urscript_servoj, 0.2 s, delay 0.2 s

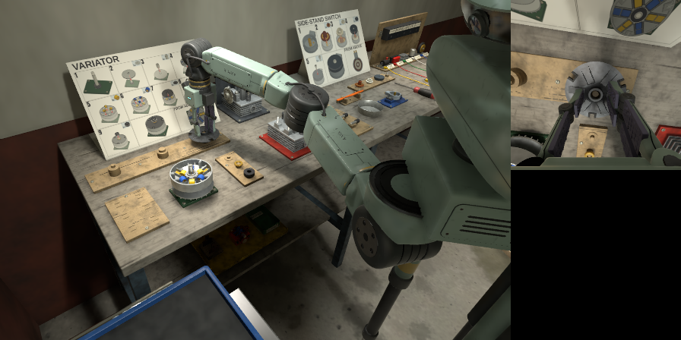R joints 66 99 -86 45 -86 99 14, 724 -465 900, 0 0 -100, -57 -82 0, 38. Torso joints 607. Base. Camera 405 413 1449, 13 -78 -62, -98 -18 2
servoj([1.1521, 1.7316, -1.5016, 0.7871, -1.5009, 1.7314, 0.2514])
rq_move(174)
set_torso([0.607])
set_base([0.000, 0.000, 0.0000])

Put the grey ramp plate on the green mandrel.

servoj([1.1462, 1.7318, -1.5062, 0.7808, -1.5047, 1.7344, 0.2498])
rq_move(225)
